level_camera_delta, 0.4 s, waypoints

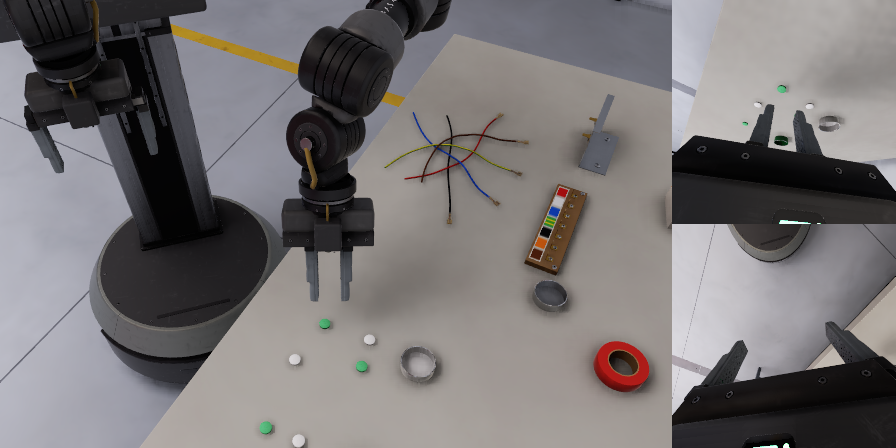R -309 531 591, 0 100 0, 96 0 28, 110. L -16 648 452, 0 91 -42, 100 0 1, 28. Camera 716, -1 75 66, 100 1 0

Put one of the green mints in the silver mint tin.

R500500500 L492521488500498500500
